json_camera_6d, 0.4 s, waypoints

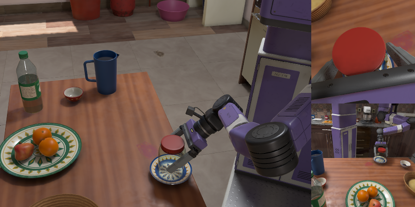R 41 181 1271, -72 62 30, -16 -57 80, 110. Camera 964, 3 -82 -58
{"arm": {"position": [0.041, 0.181, 1.271], "rotation": [-0.669, -0.534, -0.517, -0.163, -0.573, 0.803], "gripper": 0.110}}

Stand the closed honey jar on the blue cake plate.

{"arm": {"position": [0.050, 0.119, 1.227], "rotation": [-0.730, -0.478, -0.489, -0.164, -0.572, 0.804], "gripper": 0.110}}
